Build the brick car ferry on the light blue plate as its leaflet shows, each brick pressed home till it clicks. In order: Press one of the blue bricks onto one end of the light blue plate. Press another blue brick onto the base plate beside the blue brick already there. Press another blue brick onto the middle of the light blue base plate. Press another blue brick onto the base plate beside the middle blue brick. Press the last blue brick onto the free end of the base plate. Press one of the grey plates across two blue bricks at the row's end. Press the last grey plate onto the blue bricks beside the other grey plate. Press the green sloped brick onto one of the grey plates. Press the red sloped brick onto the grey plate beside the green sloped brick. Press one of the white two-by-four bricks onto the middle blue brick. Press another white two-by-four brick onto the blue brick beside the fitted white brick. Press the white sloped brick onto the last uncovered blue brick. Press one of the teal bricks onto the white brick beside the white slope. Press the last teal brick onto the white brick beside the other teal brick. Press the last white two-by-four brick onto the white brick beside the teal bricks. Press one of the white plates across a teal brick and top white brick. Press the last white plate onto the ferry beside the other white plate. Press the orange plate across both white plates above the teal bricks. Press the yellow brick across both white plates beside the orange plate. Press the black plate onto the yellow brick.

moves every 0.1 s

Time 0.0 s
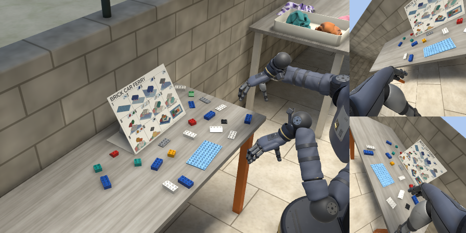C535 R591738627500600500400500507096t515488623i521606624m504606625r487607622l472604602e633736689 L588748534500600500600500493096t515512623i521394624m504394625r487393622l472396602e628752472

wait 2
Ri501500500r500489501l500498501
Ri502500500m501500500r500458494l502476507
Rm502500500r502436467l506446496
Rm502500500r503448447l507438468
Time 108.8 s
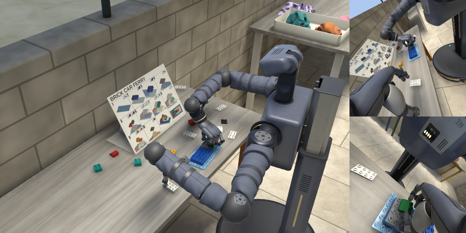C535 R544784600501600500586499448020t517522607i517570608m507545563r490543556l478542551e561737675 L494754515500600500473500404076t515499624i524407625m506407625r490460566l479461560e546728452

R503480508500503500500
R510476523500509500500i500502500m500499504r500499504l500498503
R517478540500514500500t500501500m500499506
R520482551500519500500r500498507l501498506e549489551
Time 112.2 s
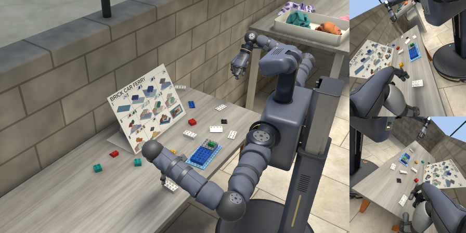C535 R589754705500600500438500421021t517522606i517572608m507544574r490540566l479539560e670728701 L491754520500600500470500405076t515499624i524407625m506407625r490460566l479461560e543728454

R500501502 L499500503 B515499452
R500501502 B518499441
B520499436
R501500500 L500500500 B521499436
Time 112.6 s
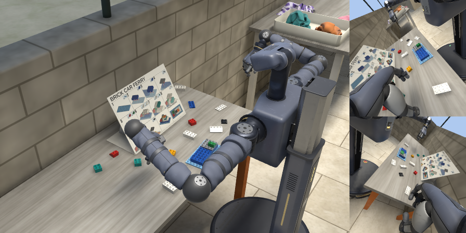C535 R607754713500600500425500434021t517522606i517572608m507544574r490540566l479539560e685727694 L477754549500600500453500412076t515499624i524407625m506407625r490460566l479461560e518728473

B519499441
B516499451
B511500465
R500499499 L501499498 B505500482
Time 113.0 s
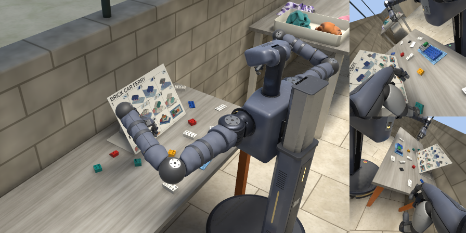C535 R621754717500600500417500445021t517522606i517572608m507544574r490540566l479539560e697727686 L470754572500600499441500419076t515499624i524407625m506407625r490460566l479461560e498728493

hold
R499499498 L501500497
L500500499
hold
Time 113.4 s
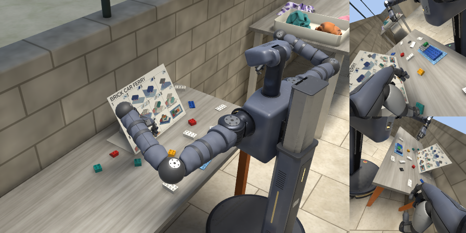C535 R621754717500600500417500445021t517522606i517572608m507544574r490540566l479539560e698727686 L470754572500600500441500419076t515499624i524407625m506407625r490460566l479461560e497728494

R500500501
hold
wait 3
Lt500502501i499498501m500507499
Lt500506500i496493500m499524490
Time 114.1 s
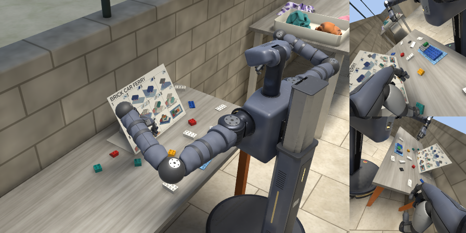C535 R621754717500600500417500445021t517522606i517572608m507544574r490540566l479539560e698727686 L470754572500600500441500419076t515499624i524407625m506409625r490460566l479461560e497728494

Lt500510499i493489499m499543470
Lt500511499i493490498m500540456
hold
hold
